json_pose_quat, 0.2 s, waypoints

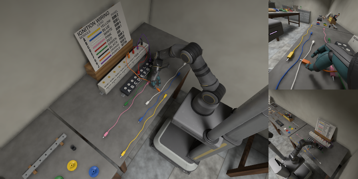R 380 21 894, -53 12 -84, 22 98 0, 16, tips 13 20 105, 13 60 106, 5 37 62. Base. Camera 149 630 1873, 31 -43 -85, -81 -59 1
{"arm": {"position": [0.380, 0.021, 0.894], "rotation": [0.281, -0.105, -0.953, -0.031], "gripper": 0.016, "thumb": [0.013, 0.020, 0.105], "index": [0.013, 0.060, 0.106], "middle": [0.005, 0.037, 0.062]}, "base": [0.000, 0.000, 0.000]}

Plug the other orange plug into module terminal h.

{"arm": {"position": [0.369, 0.023, 0.877], "rotation": [0.281, -0.102, -0.954, -0.030], "thumb": [0.013, 0.019, 0.105], "index": [0.013, 0.060, 0.105]}}
